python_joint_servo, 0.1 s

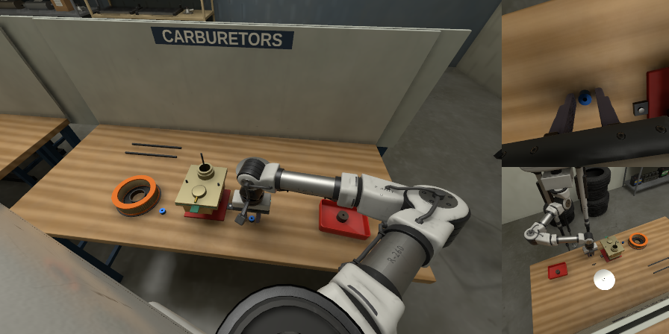R joints 34 87 -104 128 -101 80 -103, 557 184 15, 0 1 -100, -32 95 1, 31. Torso joints 648. Base. Head 26 47. Camera 242 35 640, 61 30 -73, 44 -90 0
arm.servo_j([0.595, 1.522, -1.816, 2.239, -1.760, 1.404, -1.797])
arm.gripper.move(0.031)
torso.move(0.648)
base.move(0.000, 0.000, 0.000)
head.move(0.450, 0.819)

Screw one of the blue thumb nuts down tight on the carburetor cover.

arm.gripper.move(0.000)
head.move(0.453, 0.819)
